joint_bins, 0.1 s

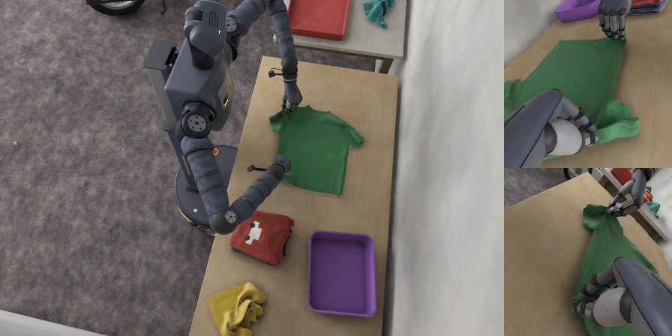R joints 66 57 -103 119 82 -33 -37, 359 -119 821, 5 4 -100, -1 100 4, 0, tips 15 39 125, 22 52 126, 7 51 127, -12 47 122, -28 49 110. L joints 81 74 -123 127 74 -22 11, 325 190 841, -25 -19 -95, -68 73 4, 0, tips 16 -42 125, 20 -55 127, 6 -50 127, -13 -47 122, -28 -49 109. Torso joints 717. Base. Camera 469 -887 2382, -13 43 -89, 97 24 -2

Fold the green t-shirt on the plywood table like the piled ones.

129 127 128 128 128 125 130 1 128 128 128 128 128 128 128 128 128 128 128 128 128 128 128 128 129 128 127 136 131 122 0 128 128 128 128 128 128 128 128 128 128 128 128 128 128 128 128 128 128 128
